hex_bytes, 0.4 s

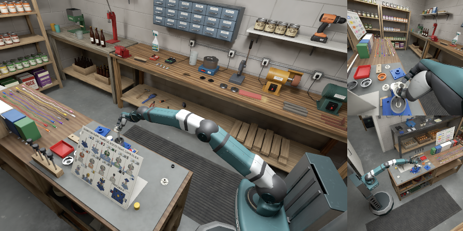R -261 762 834, -51 84 -20, -36 0 93, 8, tips 15 31 124, 16 62 125, 6 45 63. Base. Camera 1008, 6 61 79, 100 -9 0

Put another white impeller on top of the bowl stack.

7E0801831800800800FFF800800800800800800800800800800800800
